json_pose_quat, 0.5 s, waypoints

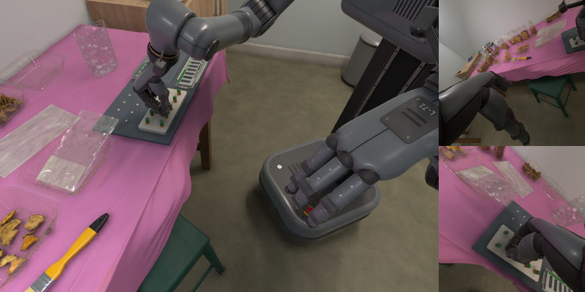R 612 -103 786, -23 17 -96, 78 -56 -28, 0, tips 16 42 123, 24 50 124, 6 49 124, -13 41 63. L 449 274 936, 0 0 -100, -100 0 0, 96, tips 17 13 122, 29 -106 123, 6 -107 125, -18 -107 121. Camera 652 367 1206, -24 -58 -78, -93 37 1
{"right": {"position": [0.612, -0.103, 0.786], "rotation": [0.128, -0.881, -0.450, 0.063], "gripper": 0.000, "thumb": [0.016, 0.042, 0.123], "index": [0.024, 0.050, 0.124], "middle": [0.006, 0.049, 0.124], "ring": [-0.013, 0.041, 0.063]}, "left": {"position": [0.449, 0.274, 0.936], "rotation": [0.001, 0.707, -0.707, 0.000], "gripper": 0.096, "thumb": [0.017, 0.013, 0.122], "index": [0.029, -0.106, 0.123], "middle": [0.006, -0.107, 0.125], "ring": [-0.018, -0.107, 0.121]}}

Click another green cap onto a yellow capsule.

{"right": {"position": [0.609, -0.103, 0.773], "rotation": [0.129, -0.881, -0.449, 0.068], "thumb": [0.018, 0.049, 0.121], "index": [0.024, 0.047, 0.123], "middle": [0.006, 0.047, 0.122], "ring": [-0.013, 0.041, 0.064]}, "left": {"position": [0.449, 0.274, 0.935]}}
